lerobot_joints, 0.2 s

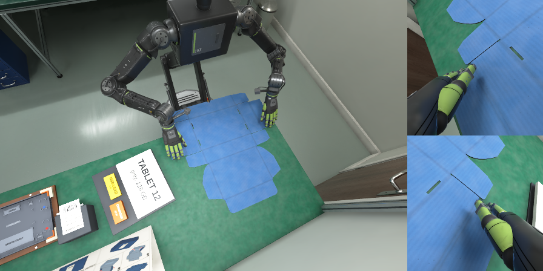R joints 23 58 -28 118 50 -86 40, 404 -301 819, -29 1 -96, 96 -3 -29, 30, tips 55 104 74, 27 143 97, 4 155 101, -18 145 97, -39 123 85. L joints 32 47 -36 115 45 -93 40, 429 237 818, -28 1 -96, -96 4 28, 29, tips 56 -104 75, 27 -142 99, 4 -154 101, -18 -145 97, -40 -123 86. Torso joints 380. Base. Camera 759 -394 1740, -31 25 -92, 41 91 10
{"right_j1.pos": 23.0, "right_j2.pos": 58.4, "right_j3.pos": -28.1, "right_j4.pos": 118.3, "right_j5.pos": 50.4, "right_j6.pos": -86.4, "right_j7.pos": 40.3, "right_grip.pos": 32, "right_thumb_x.pos": 55.1, "right_thumb_y.pos": 103.7, "right_thumb_z.pos": 74.2, "right_index_x.pos": 26.7, "right_index_y.pos": 143.4, "right_index_z.pos": 96.8, "right_middle_x.pos": 4.1, "right_middle_y.pos": 154.6, "right_middle_z.pos": 100.9, "right_ring_x.pos": -17.8, "right_ring_y.pos": 144.6, "right_ring_z.pos": 97.5, "right_little_x.pos": -39.5, "right_little_y.pos": 123.2, "right_little_z.pos": 84.9, "left_j1.pos": 31.8, "left_j2.pos": 46.7, "left_j3.pos": -35.6, "left_j4.pos": 115.4, "left_j5.pos": 44.8, "left_j6.pos": -92.6, "left_j7.pos": 40.3, "left_grip.pos": 31, "left_thumb_x.pos": 56.0, "left_thumb_y.pos": -103.7, "left_thumb_z.pos": 74.6, "left_index_x.pos": 26.6, "left_index_y.pos": -142.0, "left_index_z.pos": 99.0, "left_middle_x.pos": 4.3, "left_middle_y.pos": -154.3, "left_middle_z.pos": 101.1, "left_ring_x.pos": -17.9, "left_ring_y.pos": -145.2, "left_ring_z.pos": 97.2, "left_little_x.pos": -39.9, "left_little_y.pos": -122.8, "left_little_z.pos": 85.7, "t1.pos": 379.8, "forward.pos": 0.0, "left.pos": 0.0, "turn_left.pos": 0.0}

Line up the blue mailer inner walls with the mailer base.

{"right_j1.pos": 23.2, "right_j2.pos": 58.2, "right_j3.pos": -28.3, "right_j4.pos": 117.8, "right_j5.pos": 51.2, "right_j6.pos": -87.1, "right_j7.pos": 40.0, "right_grip.pos": 16, "right_thumb_x.pos": 54.9, "right_thumb_y.pos": 103.8, "right_thumb_z.pos": 74.2, "right_index_x.pos": 26.8, "right_index_y.pos": 144.2, "right_index_z.pos": 96.3, "right_middle_x.pos": 4.1, "right_middle_y.pos": 146.3, "right_middle_z.pos": 109.1, "right_ring_x.pos": -17.9, "right_ring_y.pos": 144.3, "right_ring_z.pos": 97.5, "right_little_x.pos": -39.8, "right_little_y.pos": 123.2, "right_little_z.pos": 85.4, "left_j1.pos": 32.0, "left_j2.pos": 46.4, "left_j3.pos": -35.8, "left_j4.pos": 114.7, "left_j5.pos": 45.7, "left_j6.pos": -93.4, "left_j7.pos": 40.1, "left_grip.pos": 15, "left_thumb_x.pos": 55.9, "left_thumb_y.pos": -103.8, "left_thumb_z.pos": 74.6, "left_index_x.pos": 26.9, "left_index_y.pos": -144.6, "left_index_z.pos": 95.4, "left_middle_x.pos": 4.2, "left_middle_y.pos": -144.5, "left_middle_z.pos": 110.9, "left_ring_x.pos": -17.6, "left_ring_y.pos": -144.3, "left_ring_z.pos": 97.7, "left_little_x.pos": -40.4, "left_little_y.pos": -124.1, "left_little_z.pos": 83.7, "t1.pos": 379.6, "forward.pos": 0.0, "left.pos": 0.0, "turn_left.pos": 0.0}
